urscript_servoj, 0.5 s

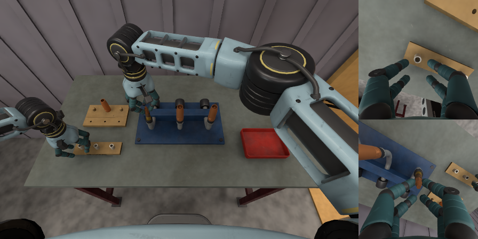R joints 90 -11 -96 57 -87 85 129, 474 119 182, 0 0 -100, -48 88 0, 9, tips 19 -12 131, 19 14 131, -19 10 131, -19 -11 131. L joints 73 81 -102 112 -105 65 -32, 378 371 50, 0 0 -100, 38 -92 0, 34, tips 19 25 131, 19 -25 131, -19 -25 131, -19 25 131. Torso joints 795. Base. Head 0 57. Camera 124 3 632, 55 0 -84, 0 -100 0
servoj([1.5626, -0.1993, -1.6689, 0.9951, -1.5251, 1.4836, 2.2594]) # right
rq_move(234) # right
set_thumb([0.019, -0.012, 0.131]) # right
set_index([0.019, 0.014, 0.131]) # right
set_middle([-0.019, 0.010, 0.131]) # right
set_ring([-0.019, -0.011, 0.131]) # right
servoj([1.2804, 1.4117, -1.7836, 1.9603, -1.8253, 1.1303, -0.5639]) # left
rq_move(177) # left
set_thumb([0.019, 0.025, 0.131]) # left
set_index([0.019, -0.025, 0.131]) # left
set_middle([-0.019, -0.025, 0.131]) # left
set_ring([-0.019, 0.025, 0.131]) # left
set_torso([0.795])
set_base([0.000, 0.000, 0.0000])
set_head([0.0029, 0.9898])

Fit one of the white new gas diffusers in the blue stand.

servoj([1.5603, -0.2039, -1.6622, 1.0519, -1.5363, 1.4890, 1.1928]) # right
rq_move(255) # right
set_thumb([0.019, 0.015, 0.113]) # right
set_index([0.019, -0.028, 0.100]) # right
set_middle([-0.019, -0.028, 0.100]) # right
set_ring([-0.019, 0.029, 0.100]) # right
servoj([1.2809, 1.4118, -1.7835, 1.9632, -1.8271, 1.1316, -0.5607]) # left
rq_move(178) # left
set_index([0.019, -0.026, 0.131]) # left
set_base([0.000, 0.000, 0.0002])
